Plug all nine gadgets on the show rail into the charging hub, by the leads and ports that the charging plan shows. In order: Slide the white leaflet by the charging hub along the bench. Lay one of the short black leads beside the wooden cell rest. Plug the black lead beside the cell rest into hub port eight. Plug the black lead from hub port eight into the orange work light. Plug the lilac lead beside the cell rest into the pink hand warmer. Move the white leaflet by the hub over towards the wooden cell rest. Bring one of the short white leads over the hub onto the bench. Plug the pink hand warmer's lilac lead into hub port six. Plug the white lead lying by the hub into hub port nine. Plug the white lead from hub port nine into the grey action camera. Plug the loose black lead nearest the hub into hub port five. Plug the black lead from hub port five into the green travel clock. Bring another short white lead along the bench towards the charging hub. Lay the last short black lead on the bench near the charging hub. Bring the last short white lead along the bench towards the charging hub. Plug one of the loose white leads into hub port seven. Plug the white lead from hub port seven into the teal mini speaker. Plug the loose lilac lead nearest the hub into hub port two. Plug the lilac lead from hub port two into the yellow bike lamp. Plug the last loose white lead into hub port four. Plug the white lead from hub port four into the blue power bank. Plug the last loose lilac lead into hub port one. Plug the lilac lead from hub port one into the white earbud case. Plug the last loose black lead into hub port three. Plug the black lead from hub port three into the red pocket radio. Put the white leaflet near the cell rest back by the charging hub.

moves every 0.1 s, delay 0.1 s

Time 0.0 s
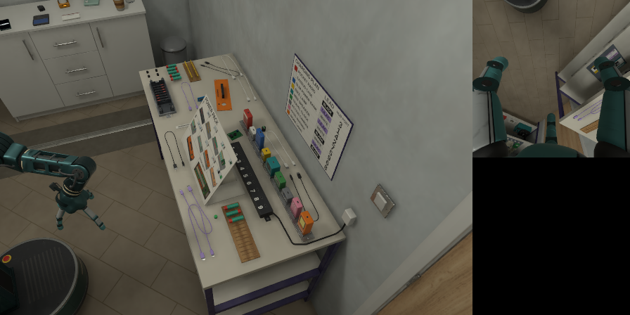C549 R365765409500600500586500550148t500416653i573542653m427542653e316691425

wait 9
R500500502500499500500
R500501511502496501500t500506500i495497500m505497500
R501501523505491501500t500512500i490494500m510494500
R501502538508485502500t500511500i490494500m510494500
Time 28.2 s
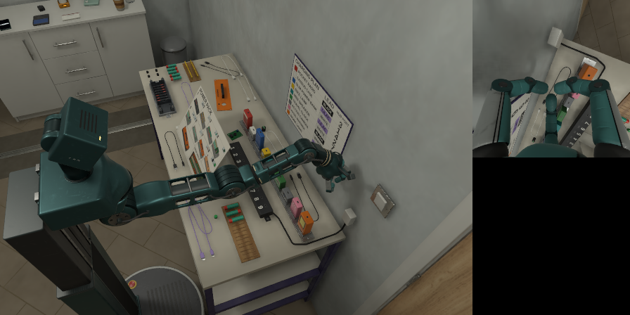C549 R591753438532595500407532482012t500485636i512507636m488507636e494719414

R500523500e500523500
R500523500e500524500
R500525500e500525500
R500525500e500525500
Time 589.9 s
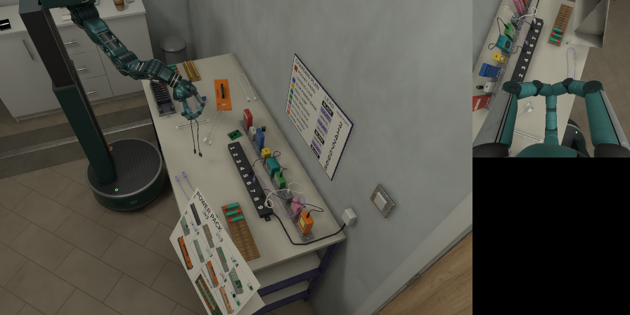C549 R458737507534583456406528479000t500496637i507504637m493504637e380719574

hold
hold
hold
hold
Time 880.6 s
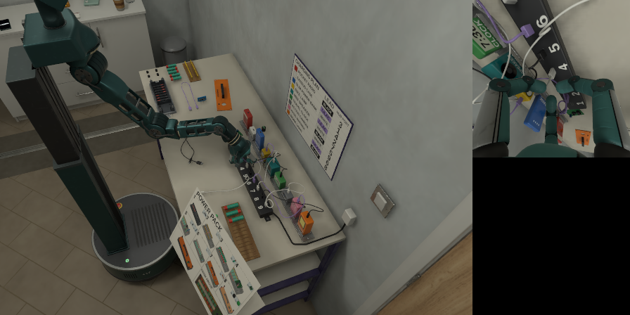C549 R511794501524596517421509560019t500482637i515509636m485509636e418749508

R496480497
R499492499
hold
hold
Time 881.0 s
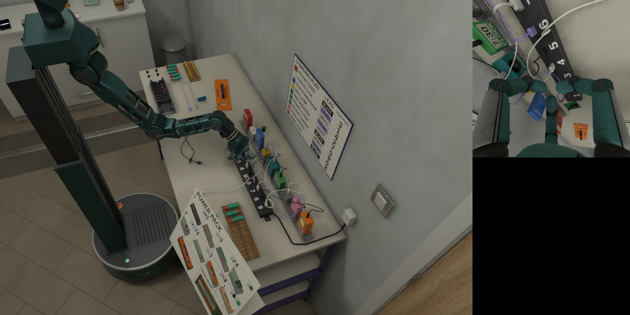C549 R509787500524596517420509560019t500482637i515509636m485509636e418749507

R493505495499501503500
R485509489498503505500t500502498i497498498m503498498
R476514482497505508500t500501500i499499500m501499500
R470517478496506510500t500502498i497498498m503498498
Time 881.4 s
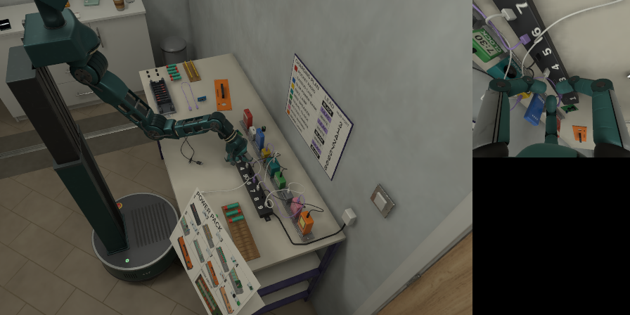C549 R505790497520597515422506562016t500483636i514508636m486508636e417750507

R465520475495506511500t500504498i495497497m505497497
R464519475495506511500t500500501i501500501m500500501
R463518476495506511500m498501502
R464517476495507511500t500498502
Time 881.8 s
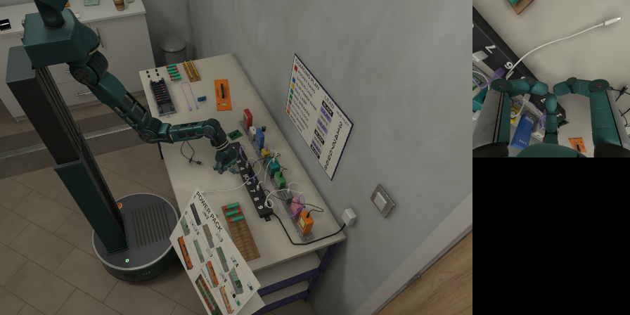C549 R490798487505600507427499569011t500485635i512507635m488507635e411753505

R463517477495507511500
R463516477495506511500
R468513481496505509500
R474511484497505508500
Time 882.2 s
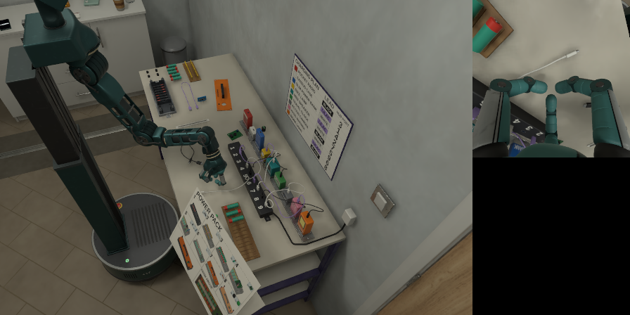C549 R475804477491600501434493575016t500484637i514508636m486508636e406756504

R481508489497504506500
R486505492498502504500
R492503496499501502500
R496501498499501501500
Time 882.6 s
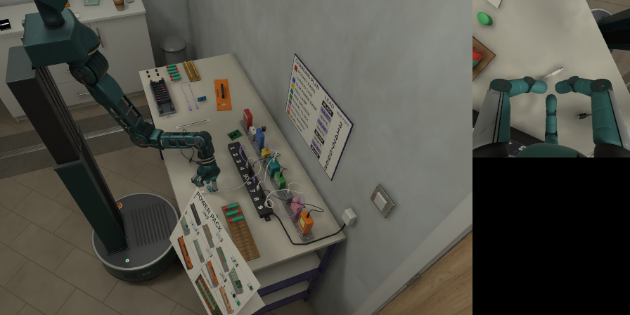C549 R467807472484599498439491578016t500484637i514508636m486508636e402758503

R498501499
hold
hold
hold
R501506500499501507500
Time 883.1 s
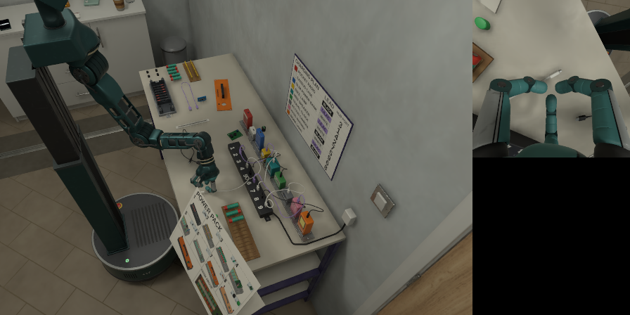C549 R466808472483599498439491579016t500484637i514508636m486508636e402758503

R500512499499502513500
R501515498498502515500
R500516498498502514500
R500516499499502509500
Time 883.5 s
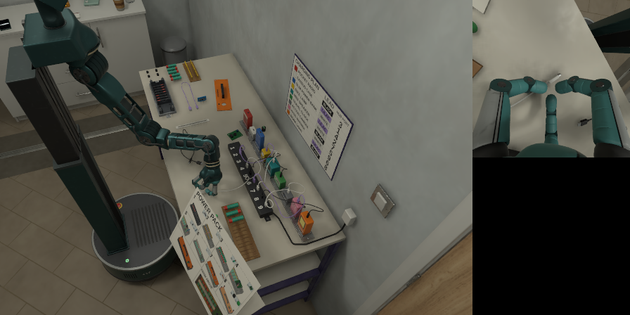C549 R466813471466594496443483581016t500484637i514508636m486508636e409754502

R500516500
R499513500500500500500
R499509500
R500507500
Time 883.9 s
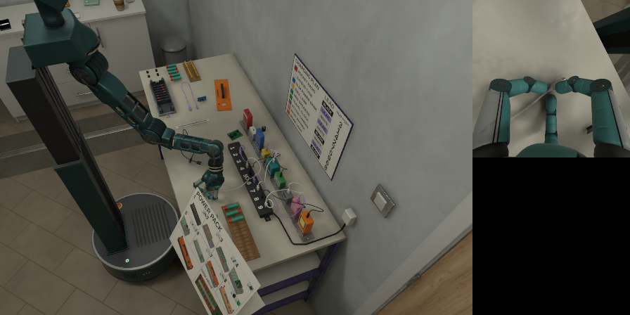C549 R465818471461592497446480581016t500484637i514508636m486508636e415751502

R500508500
R500508500500500500500
hold
Ri499499503
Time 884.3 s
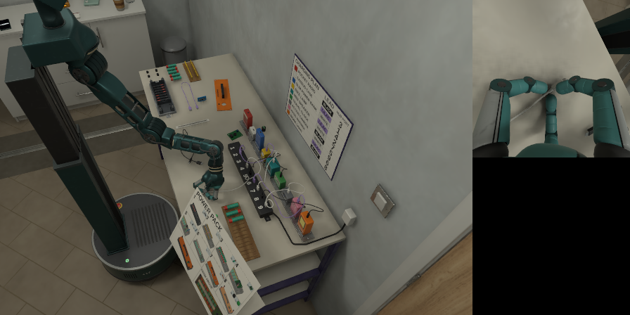C549 R465819471461592496445481582016t500484636i515509634m486508636e415750502

R500507500
Rt500503500i499500503m502499500
Rt500505500i498499502m504498500
hold
R500507500t500504500m504498500
Rt500504500m504498500
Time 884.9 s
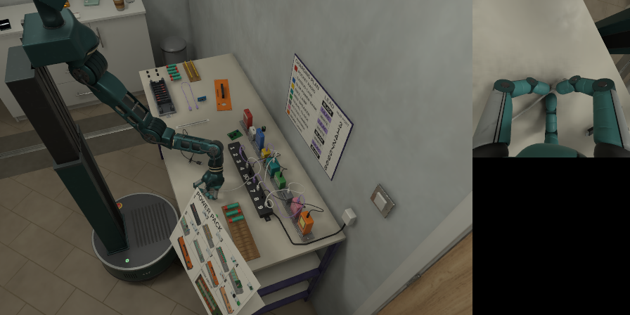C549 R466819471461592496445480582012t500488636i516509634m489506636e416750502

R500507500t500504500m504498500
Rt500502500i502501503m500500501
Rt500503498i497498500m505497497
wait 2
Rt500503498
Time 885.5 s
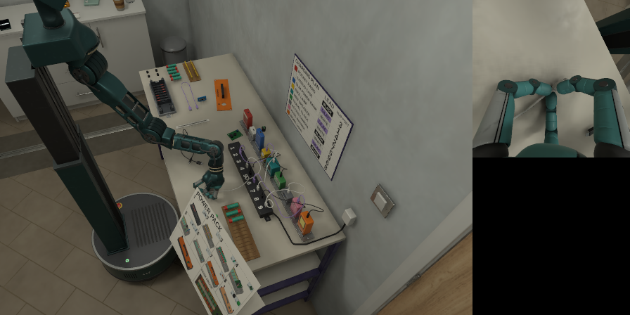C549 R466819471461592496445481581008t500491636i516509633m492505636e416750502

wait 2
R499505500
R499503500
R499500500
R499497500
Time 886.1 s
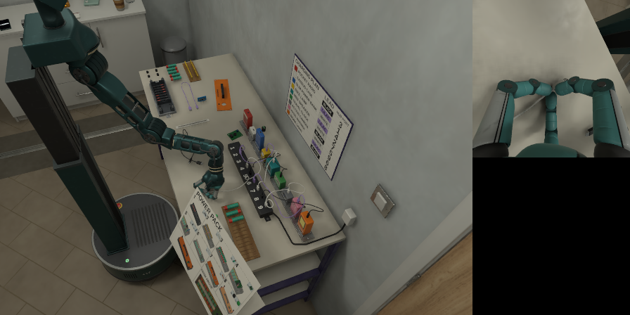C549 R466819471461592496445480581006t500491636i514508633m491505636e415750502

R499493500
R499489500i498499500
R499488500
R500488500
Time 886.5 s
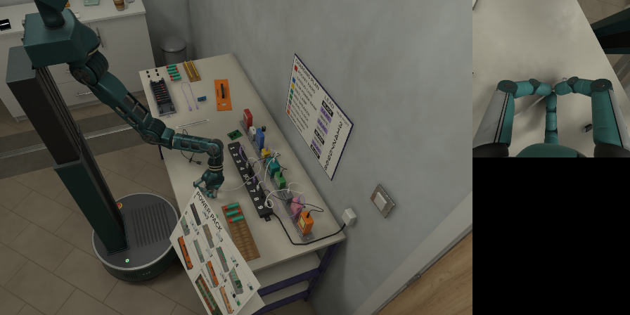C549 R466816471461592496445480581005t500491637i513507634m492505637e414751502

R500492500m505497496
Rt500504497
hold
Rt500504498
hold
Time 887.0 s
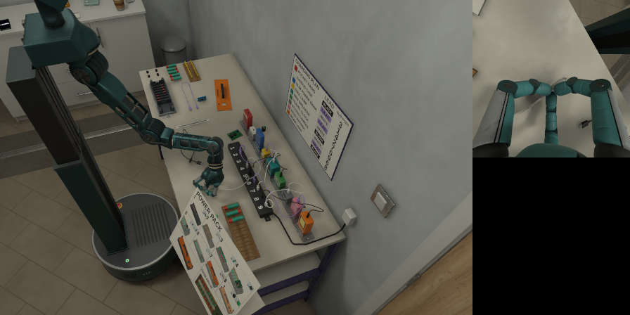C549 R465813471461592496445480581005t500491636i512507633m492505637e414751502

hold
R503500502494501498500
R505501503486502496500
R504502505478502492500
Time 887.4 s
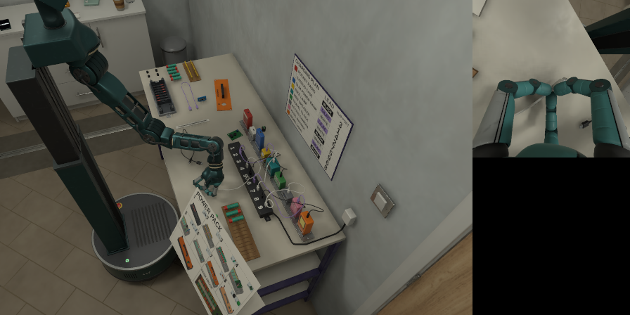C549 R466813471462592494446483582005t500492637i512507633m492505637e414751503

R503502506473502489500
R501501506471501485500
R499500505472500482500
R495500504477499482500
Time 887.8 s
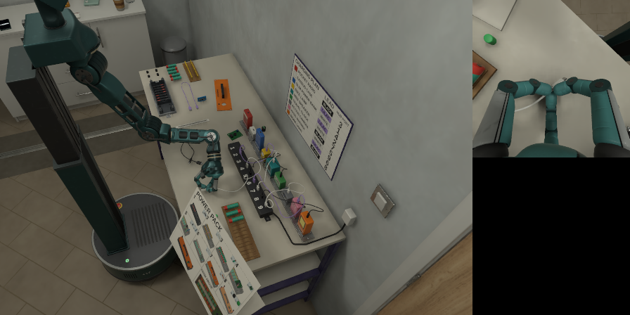C549 R468814472475589462449521583004t500492637i512507633m492505637e408756511

R494499503481498483500
R493499502486498486500
R494500502490498490500
R497504501495499494500t500504497
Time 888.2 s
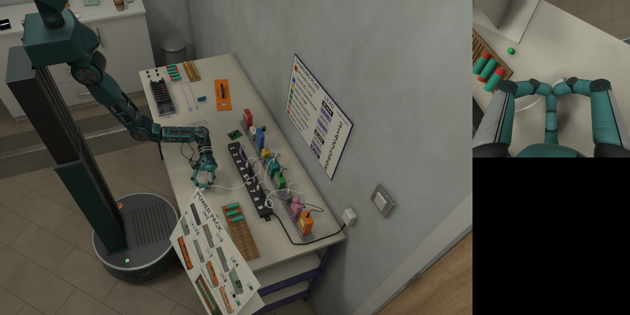C549 R466813473497578438456555571004t500492637i512507633m492505637e397760515

R499507500498499498500
R500508500
R500506500
R500503500
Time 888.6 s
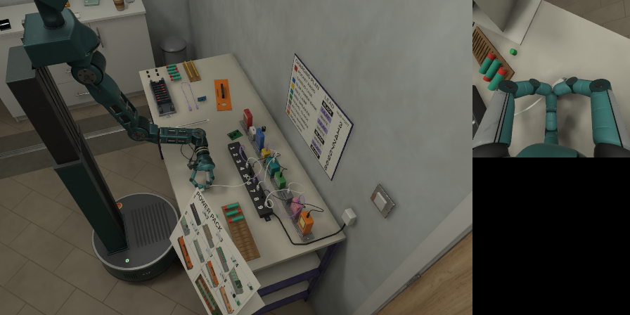C549 R466815473502575434458561568004t500492637i512507633m492505637e395761515

hold
hold
R500500500t500503498i500500501m504498497
Rt500498499i502501502m500500499
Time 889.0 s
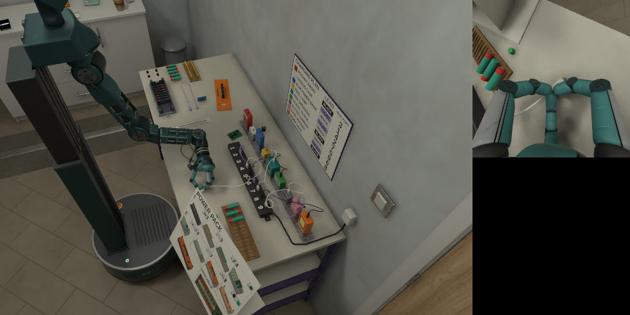C549 R465816473502575434458560568004t500492637i512507633m492505637e395761515

Rt500492500i503502503m494503500
Rt500490500i504502503m492504500
Ri503502501
Rm493504501
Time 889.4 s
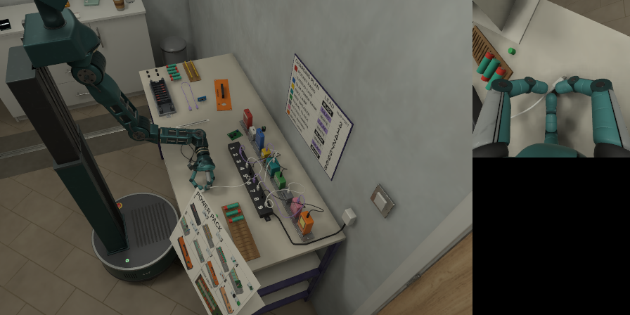C549 R466816473502575434458560568015t500483637i515508636m488507635e395761515

hold
Rm494503502
hold
Rm494503503
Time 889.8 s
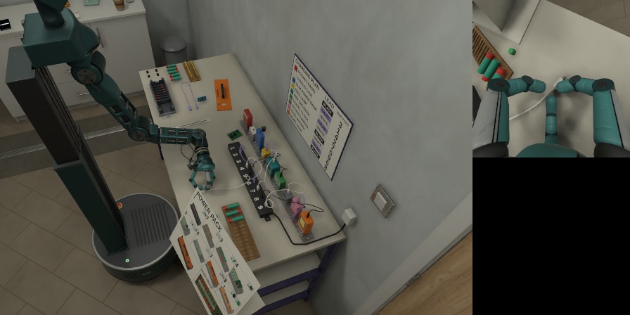C549 R466815473502575434458560568019t500481637i516509636m485508635e395761515

R500501501
R500500502
R500498504m495503503
R499495506
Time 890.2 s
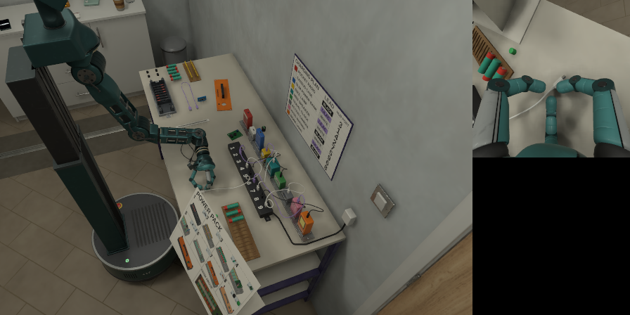C549 R466815474502575434458560568021t500481637i516509636m483510636e395761515

R499489511m498501502
R499482516m502499499
R499482516m504498498
R500488510
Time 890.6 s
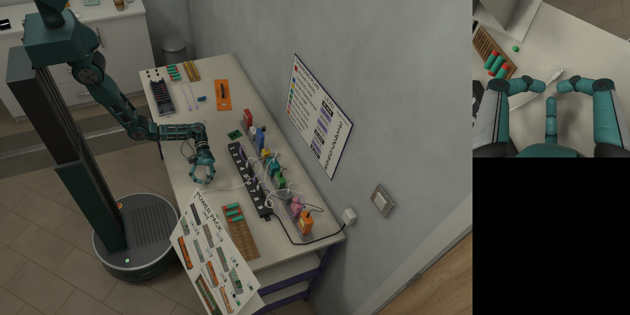C549 R465810479502575434458560568023t500481637i516509636m481511638e394761517

R501494505
hold
hold
hold
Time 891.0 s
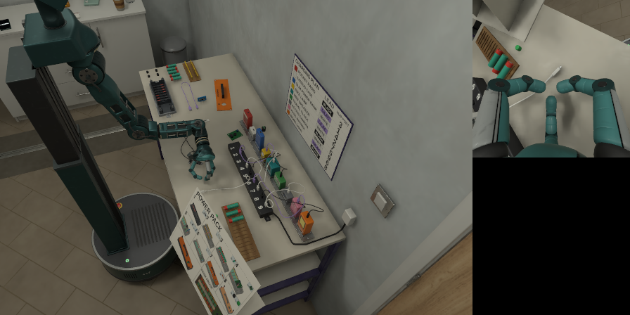C549 R465807481502575434458560568021t500481637i516509636m484510636e394761517

hold
hold
hold
hold
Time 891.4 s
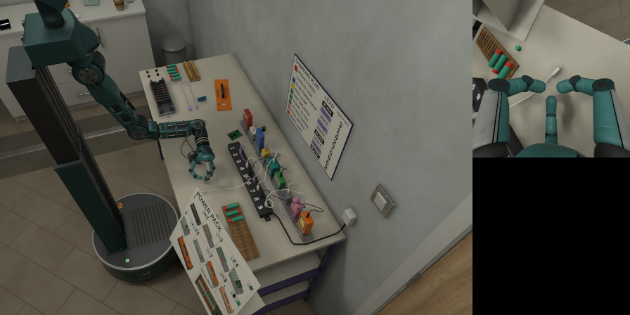C549 R465807481502575434458560568021t500481637i516509636m484509636e394761517

hold
hold
hold
hold
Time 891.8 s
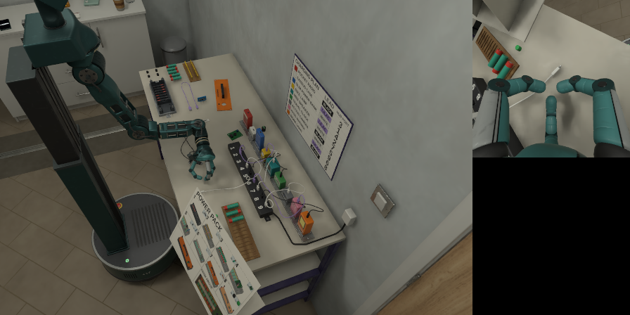C549 R465807481502575434458560568021t500481637i516509636m484509636e394761517

hold
hold
hold
hold
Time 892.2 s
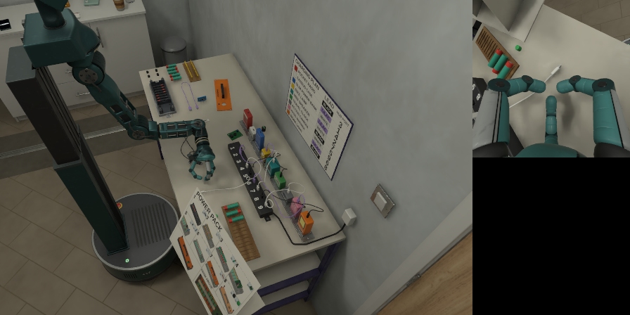C549 R465807481502575434458560568021t500481637i516509636m484509636e394761517

hold
hold
hold
R502502498505500505500t500502500i499499500m501499500
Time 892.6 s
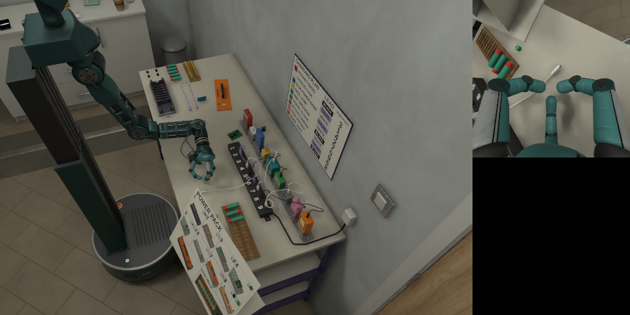C549 R465807481502575434458560568021t500481637i516509636m484509636e394761517

R504503495511500510500t500502499i498499499m502499499
R506504491517499515500t500505497i494496496m507496496
R506505488522497519500t500501499i499499499m502499499
R505505486526495521500t500504498i495497497m505497497
